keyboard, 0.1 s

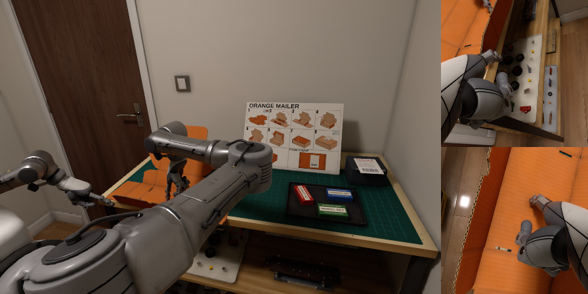R -154 516 730, 47 78 -42, -57 63 52, 0, tips 29 90 94, 30 160 97, 6 44 69, -10 41 63. L -550 565 750, -10 99 -4, -96 -11 -27, 0, tips 29 -91 94, 29 -155 104, 5 -43 69, -11 -41 64. Base. Camera 1419, -3 41 91, 100 7 0

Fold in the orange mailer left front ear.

R> index -1 0 0 L> d5 r2 w11 e1
